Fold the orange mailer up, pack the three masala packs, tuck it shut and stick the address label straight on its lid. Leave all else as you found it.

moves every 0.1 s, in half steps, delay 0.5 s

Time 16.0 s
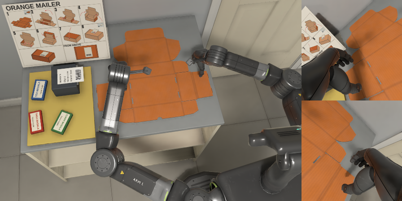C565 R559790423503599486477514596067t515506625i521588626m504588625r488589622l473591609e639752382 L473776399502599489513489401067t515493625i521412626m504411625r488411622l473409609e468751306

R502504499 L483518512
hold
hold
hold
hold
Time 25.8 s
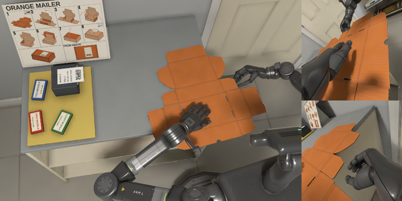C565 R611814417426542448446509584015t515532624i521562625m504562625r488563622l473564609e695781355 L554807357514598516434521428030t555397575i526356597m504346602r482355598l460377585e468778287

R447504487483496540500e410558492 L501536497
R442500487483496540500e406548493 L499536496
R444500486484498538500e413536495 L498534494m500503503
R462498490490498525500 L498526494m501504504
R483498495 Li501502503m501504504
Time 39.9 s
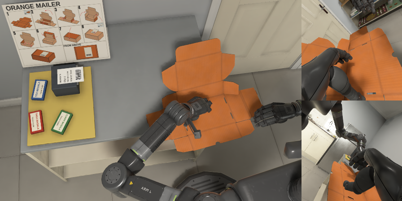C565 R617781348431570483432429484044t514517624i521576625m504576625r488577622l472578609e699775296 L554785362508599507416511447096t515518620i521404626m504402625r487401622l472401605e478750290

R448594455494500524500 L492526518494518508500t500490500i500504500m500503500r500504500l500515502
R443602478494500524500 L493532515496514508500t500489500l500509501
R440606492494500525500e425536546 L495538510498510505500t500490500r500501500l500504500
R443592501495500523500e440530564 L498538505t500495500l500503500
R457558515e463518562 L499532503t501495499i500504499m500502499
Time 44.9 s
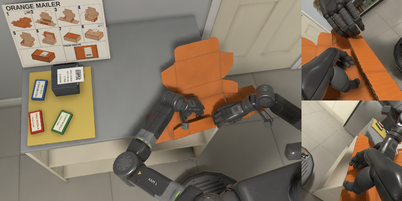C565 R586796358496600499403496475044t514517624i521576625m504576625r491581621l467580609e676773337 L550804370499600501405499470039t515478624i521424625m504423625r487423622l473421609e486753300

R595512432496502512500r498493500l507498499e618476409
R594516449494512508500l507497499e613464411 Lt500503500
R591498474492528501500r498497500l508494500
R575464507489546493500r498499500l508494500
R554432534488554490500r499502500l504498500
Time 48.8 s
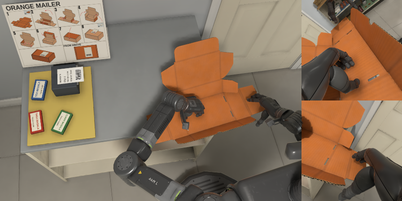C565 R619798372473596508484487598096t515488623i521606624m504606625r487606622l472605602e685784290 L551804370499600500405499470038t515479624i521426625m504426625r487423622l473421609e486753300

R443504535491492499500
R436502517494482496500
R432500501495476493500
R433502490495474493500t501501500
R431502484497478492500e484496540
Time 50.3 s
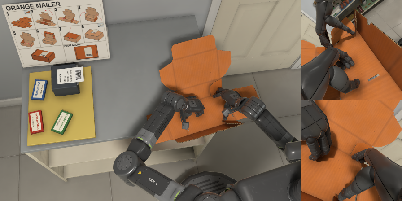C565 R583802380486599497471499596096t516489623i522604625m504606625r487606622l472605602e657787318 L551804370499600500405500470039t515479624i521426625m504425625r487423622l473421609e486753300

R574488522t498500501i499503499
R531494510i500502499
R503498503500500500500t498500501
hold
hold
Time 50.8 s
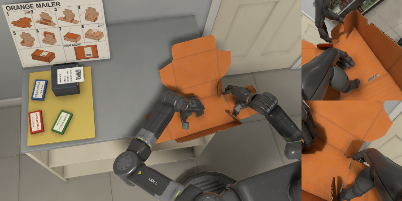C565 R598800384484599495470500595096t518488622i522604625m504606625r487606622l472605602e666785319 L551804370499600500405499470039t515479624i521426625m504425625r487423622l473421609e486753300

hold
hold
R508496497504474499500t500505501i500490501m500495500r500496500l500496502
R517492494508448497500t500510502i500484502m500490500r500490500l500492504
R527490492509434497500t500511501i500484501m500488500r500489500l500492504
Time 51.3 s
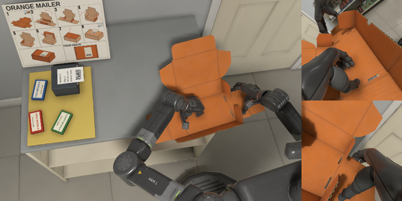C565 R605798386483598494470500595096t515488623i521606624m504606625r487606622l472605602e674783319 L551804370499600500405499470039t515479624i521426625m504425625r487423622l473421609e486753300

R527488492509432497500t500513500i500487500m500488500r500489500
R526488491509432497500t500510500i500489500m500488500r500489500l500495502
R524488491510430499500t500511500i500489500m500488500r500489500l500491503
R524490489508430499500t500512500i500495500m500488500r500489500l500488503
R526490491508430497500t500511500i500495500m500495500r500490500l500490502
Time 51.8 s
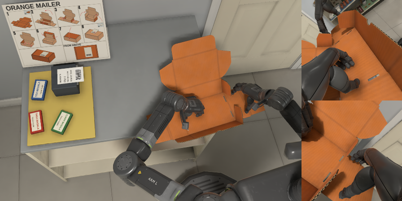C565 R607797385487599494445497584082t515497625i521591626m504597625r487597622l472598605e683779321 L551804370499600500405499470039t515479624i521426625m504425625r487423622l473421609e486753300

R528490488508432499500t500503500m500495500r500495500l500494500
R531494485509434501500t500502500m500497500r500496500l500496500
R539508471510438511500m500499500l500496500e531482485
R549526459508448523500t500509498i499495499m500498499e537492455
R558548441503466537500t499500500i499500500m500499500e544502414
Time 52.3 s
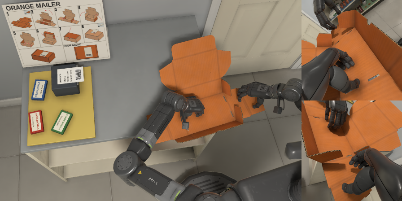C565 R613795383491600496411494545052t515512625i521578625m504580625r487582622l472586609e694770325 L551804370499600500405499470039t515480624i521426625m504426625r487423622l473421609e486753300

R565562432499482545500t500506500i500497500m500497500e539510390
R567572427497492550500t500498501i500503501m500500501
R564574428495494553500t500499500i500502500
R553580434497498556500m500501500
R537586449497504558500
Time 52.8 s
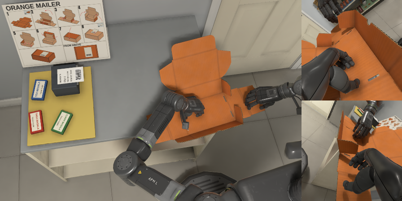C565 R623797376483599499401483497041t515519624i521574625m504577625r487577622l472579609e702763325 L551804370499600500405499470039t515480624i521426625m504425625r487423622l473421609e486753300

R501590478497514558500
R468588511499522556500
R449572552497516546500
R449548578499504532500
R464498566500496517500
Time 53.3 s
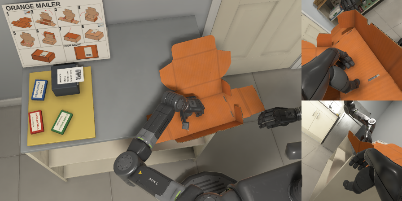C565 R637814359443582495418443492043t515518624i521576625m504576626r487577622l472579609e706768299 L551804370499600500405499470039t515480624i521426625m504426625r487423622l473421609e486753300

R481454530499494504500
R491424505499492498500
R492416501499490496500e538484482
R485416505501488496500e535482498
R481418511501484496500
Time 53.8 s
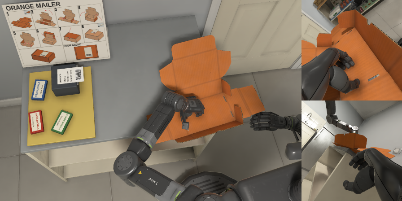C565 R628829369415553500447415500044t515517624i521576625m504576625r487577622l472579609e682783309 L551804370499600500405499470039t515480624i521426625m504426625r487423622l473421609e486753300

R479420524502482493500r500501499
R480424539500482489500
R482428551502484487500
R482432557501484485500
R480436556503486484500
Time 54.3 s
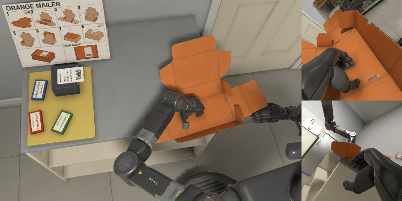C565 R626812369417555494445416496044t515517624i521576625m504576625r487576622l472579609e688781306 L551804370499600500405499470039t515480624i521426625m504426625r487423622l473421609e486753300

R474434552504486482500
R460436536504490482500
R446438521503496480500e498476543
R432446507506500476500m500502500
R427456497508500474500
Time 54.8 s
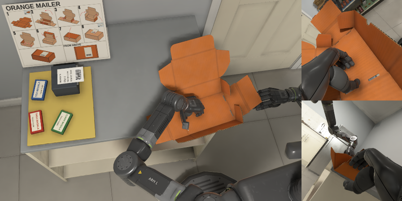C565 R622795378424563483439422486043t515518624i521576625m504576625r487577621l472579609e690776318 L551804370499600500405499470039t516480624i521426625m504426625r487423622l473421609e486753300

R421476486508500469500
R418496478509500467500
R422520477507500472500
R433536479507500483500
R457534488
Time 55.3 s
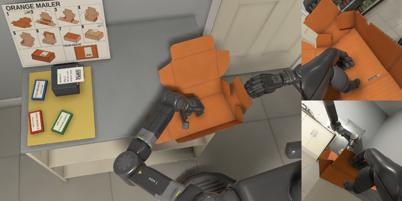C565 R612781384437576482427435480043t515518624i521576625m504576625r487577621l472579609e689770332 L551804370499600500405499470039t516480624i521426625m504426625r487423622l473421609e486753300

R479518495501502497500m500499500
hold
hold
Ri501500500
hold
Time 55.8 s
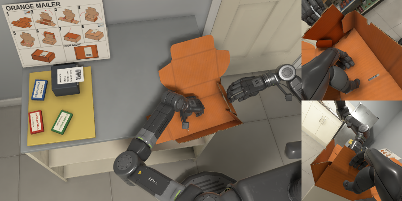C565 R595784380454588487415453476044t515518624i521575625m504577625r487577621l472579609e684769337 L551804370499600500405499470039t516480624i521426625m504426625r487423622l473421609e486753300

hold
Ri500500501
hold
hold
Ri500499500
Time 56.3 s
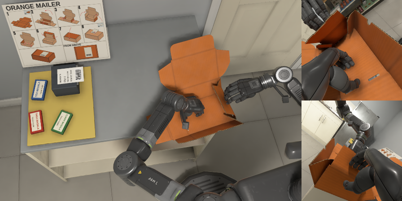C565 R594785379454588487415453477044t515518624i521577625m504576625r487577621l472579609e683770337 L551804370499600500405499470039t516480624i521426625m504426625r487423622l473421609e486753300

Rt500498500i500501500m500501500r500501501l500501500
Rm500502500l500502500 L494516494496496506500
L494508496496490506500
R485502499i499502499m500501500 L481504494t499502500
R466500495 L464504494i500498500m500499500
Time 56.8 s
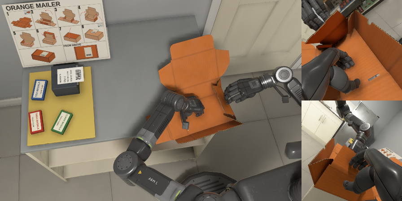C565 R594785379454588487415453477044t515518624i521577626m504576625r487577621l472579609e683770337 L551804370499600500405499470039t516480624i521426625m504426625r487423622l473421609e486753300

R451500494500502500500 L449506495499502503500
R448500491500504500500 L443506495499504503500t500501500i500499500
R448500491i500503501 L443506495501506502500
R448500491502504499500 L445506494i500499501m500500501
R449500493502504499500 L447506494499504503500
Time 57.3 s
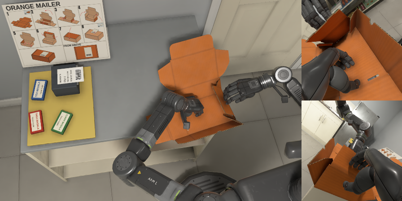C565 R592785379455588487415453477047t515516624i521577625m504578625r487578622l472581609e682770337 L549804369498600499406498465042t515481624i521425625m504424625r487423622l473421609e485753300

R450500490500504500500 L447506495499504503500
R464500494i501504500 L460514495499504503500
R482500496 L478524497i500501500
Ri501504501 L490526497
Ri500504501 L492526496m500501500
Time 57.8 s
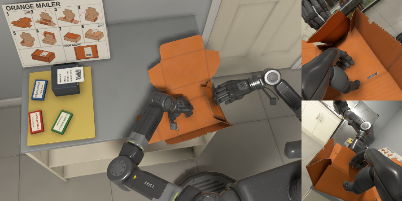C565 R579785377455588489414453479047t515516624i521577625m504578625r487578622l472581609e674772339 L536804369498600500405498469044t515482624i521423626m504424625r487423622l473421609e481751295

hold
Li499501500
hold
Li499502500
Li499502501
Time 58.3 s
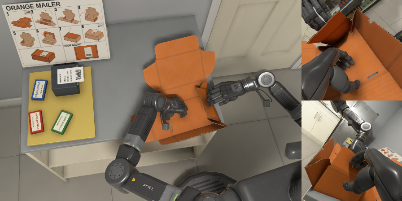C565 R575785376454588489414453480047t515516624i521578626m504578625r487578622l472581609e671773340 L532804368499600500404499471044t515482624i521423625m504424625r487423622l473421609e480750294

Ri500502500
L498500501500500500500
Li499502501
L499502503
hold
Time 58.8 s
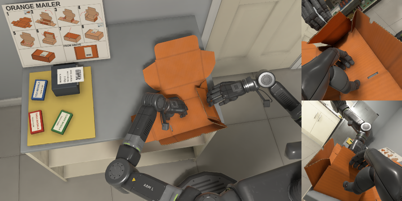C565 R575785376454588489414453480048t515516624i521579626m504578625r487578622l472581609e671773340 L532804368499600500404500471044t515482624i521423625m504424625r487423622l473421609e480750294

Ri500500499
Li500499500
L500498500500500500500
Ri500499500 Li500498499
hold
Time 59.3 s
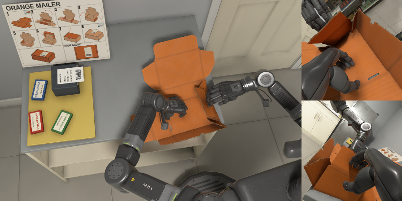C565 R574785377454588489414453480048t515516624i521579626m504578625r487578622l472581609e671773340 L532804369501600500404501471043t515482624i521425626m504424625r487423622l473421609e480751293

hold
Ri500499501 L501498497
R497498499502500493500 Lt500502500i500498500m500498500r500498500l500498500
R489496500505496479500
R478498499509494467500 Lm500498500
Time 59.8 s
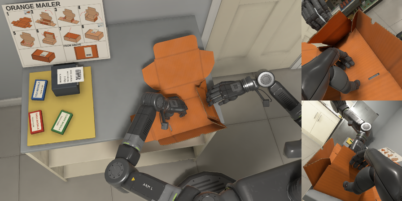C565 R575785377454588489414453480048t515516624i521579625m504578625r487578622l472581609e671773340 L532804369501600500404501471043t515482624i521424625m504424625r487423622l473421609e480750294

R471504497509494461500
R470512494509498461500
R471520491511500460500
R473528489511500460500
R475534490511500460500
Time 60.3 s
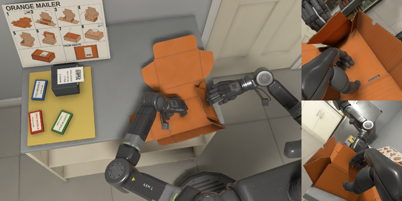C565 R574785377462592490411460478047t515516624i521578626m504578625r487578622l472581609e670772342 L532804369500600500404500471046t515484624i521422625m504422625r487421622l473419609e480750294

R480530492509500467500
hold
R504492501499500504500
R523466505494500530500
R542444510487500547500
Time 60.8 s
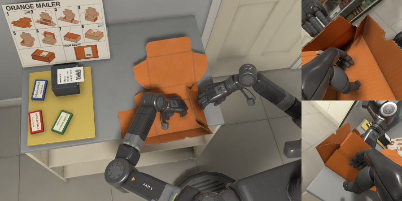C565 R568790376494600498404493474047t515516624i521578626m504577625r487578622l472581609e660765352 L532804369500600500404500471047t515484624i521422625m504422625r487421622l473419609e480750293

R560430515486500556500
R573422514489500546500
R579418508494500525500
R581414501498500505500
R581414494501500491500
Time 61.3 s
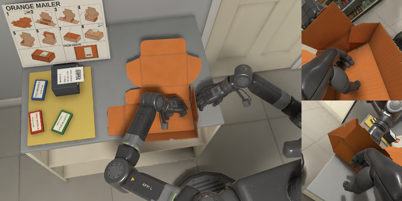C565 R568790376494600498404493474047t515516624i521578626m504578625r487578622l472581609e658764353 L532804369500600500404500471047t515484624i521422625m504422625r487421622l473419609e480750293

R568428493502500487500
R540458494
hold
hold
hold
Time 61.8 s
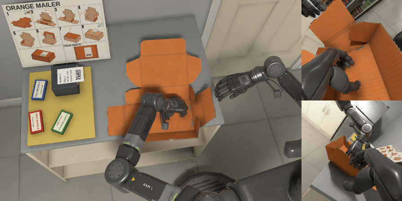C565 R587769378471595492408470475047t515516624i521578626m504578625r487578622l472581609e678762349 L532804369500600500404500471047t515484624i521422625m504422625r487421622l473419609e480750293

hold
hold
R502498495 L503496497498500505500
R502496495 L504496499496498508500
hold
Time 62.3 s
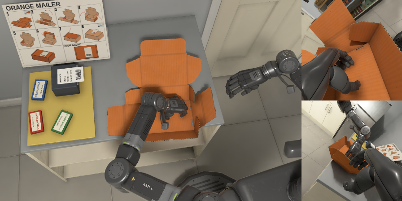C565 R592764378475597493407474475047t515516624i521578626m504578625r487578622l472581609e681758350 L532804369500600500404500471047t515484624i521422625m504422625r487421622l473419609e480750293

hold
L499498498
hold
L499498496
L495496493
L493494492
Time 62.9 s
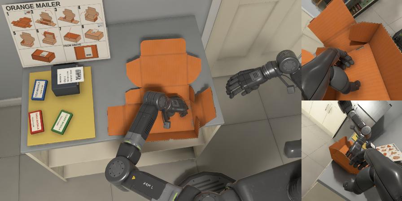C565 R592764377475597493407474475047t515516624i521578626m504578625r487578622l472581609e681758350 L532804369497600499405497470047t515484624i521422625m504422625r487421622l473419609e480750295

L494496494
hold
hold
hold
B500502500
B502511500
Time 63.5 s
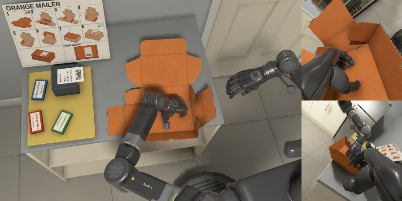C565 R592764377475597493407474475047t515516624i521578626m504578625r487578622l472581609e681758350 L531803368497600499405497470047t515484624i521422625m504422625r487421622l473419609e480750294

B504526500
R492498496 B506540500
B508549501
B508550501
B507545500
L511496500501502502500 B505532500
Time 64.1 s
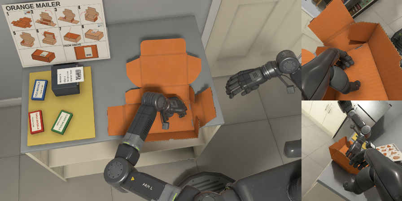C565 R591764377475596493407474475047t515516624i521578626m504578625r487578622l472581609e680758350 L530803368497600499405496470047t515484624i521422625m504422625r487421622l473419609e478750293

L512494498 B502516500
hold
hold
hold
hold
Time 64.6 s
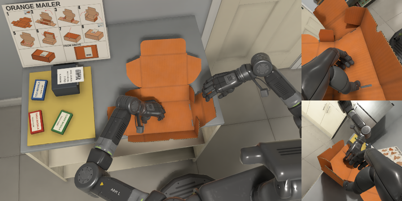C565 R565764373476597493407475475047t515516624i521578626m504578625r487578622l472581609e656758347 L505804364498600499405497470047t515484624i521422625m504422625r487421622l473419609e454750290

hold
hold
hold
hold
R480498475499520492500t500502500i500498499m500499500r500499500l500499500 L503498501500502500500
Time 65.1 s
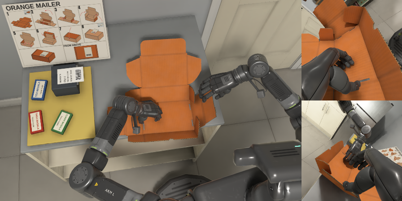C565 R564764373475596493407474475047t515516624i521578626m504578625r487578622l472581609e653758346 L503803364496600499404496471047t515484624i521422625m504422625r487421622l473419609e451749289

R457498450497542486500t500504500i500497499l500498500 L501498504500506500500
R440498432496554482500t501508499i500495499m500498500 L502496506500508500500
R440498432496556482500t500501500i500500501m500499500 L502496506500508500500
R440496434496556482500t500498500 L505496507500508500500
R442496434496556482500i500502500 L505498507500508500500
